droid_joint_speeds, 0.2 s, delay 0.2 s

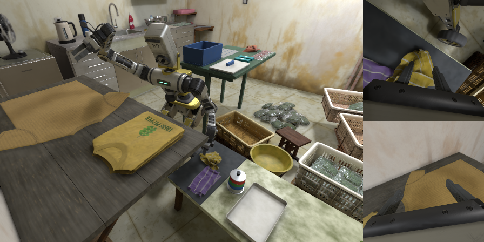R joints 130 33 -77 87 60 -106 -120, 515 -226 750, 81 -35 -46, -39 -92 1, 110. L joints -40 2 36 128 30 -103 73, 113 348 70, -8 -15 -99, -99 -13 10, 48. Torso joints 116. Base. Camera 1018 773 1003, -68 -47 -56, -56 83 -2

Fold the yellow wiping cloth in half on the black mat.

[0.00, 0.00, 0.00, 0.00, 0.00, 0.00, 0.00, 0.00, -0.06, -0.12, 0.27, 0.00, 0.04, 0.16, 0.99, 0.54, 0.001, 0.000, 0.000, 0.00]
